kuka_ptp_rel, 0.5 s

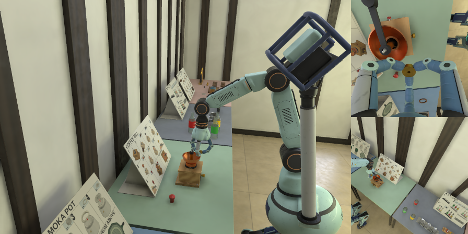R joints -9 4 109 -1 57 -143, 396 62 183, -1 1 -100, -89 46 1, 21, tips 0 -20 131, 16 9 131, -16 9 131. Torso joints 176. Base. Camera 74 1262 855, 33 -87 -36, -93 -37 3

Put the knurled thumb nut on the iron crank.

PTP_REL {A1 4.63, A2 6.10, A3 -9.68, A4 1.13, A5 3.56, A6 -20.66}
GRIP(6.6)
